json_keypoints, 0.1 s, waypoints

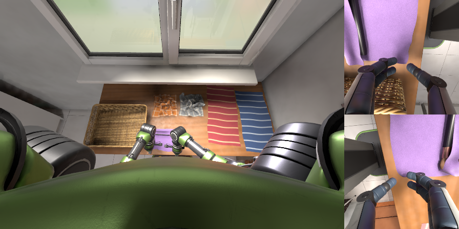R 193 -33 51, 3 0 -100, 100 -5 3, 22, tips 0 -20 146, 12 19 147, -12 19 147. L 213 149 52, 3 0 -100, -99 11 -3, 20, tips 0 19 145, 12 -18 146, -12 -19 146. Base. Head 0 69. Camera 87 0 1027, 36 0 -93, 0 -100 0
{"right": {"points": [188.9, -33.3, 170.8, 171.7, -32.3, 50.2, 213.3, -34.3, 51.5], "thumb": [0.0, -19.6, 145.7], "index": [11.5, 19.0, 146.6], "middle": [-11.5, 19.3, 146.9]}, "left": {"points": [210.1, 149.4, 171.5, 193.3, 151.4, 51.0, 233.4, 147.1, 52.1], "thumb": [0.0, 19.3, 145.4], "index": [11.5, -17.7, 146.5], "middle": [-11.5, -18.8, 146.3]}, "base": [0.0, 0.0, 0.000], "head": [-0.001, 1.200]}

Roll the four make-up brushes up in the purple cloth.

{"right": {"points": [190.0, -33.0, 169.0, 172.2, -32.1, 48.7, 212.6, -33.9, 49.5], "index": [11.5, 19.1, 146.6], "middle": [-11.5, 19.4, 146.8]}, "left": {"points": [205.4, 150.0, 166.9, 187.9, 152.0, 46.4, 229.5, 147.6, 47.6], "thumb": [0.0, 20.3, 146.1], "index": [11.5, -19.7, 146.5], "middle": [-11.5, -19.2, 146.5]}, "base": [0.4, -0.2, 0.000], "head": [-0.010, 1.196]}
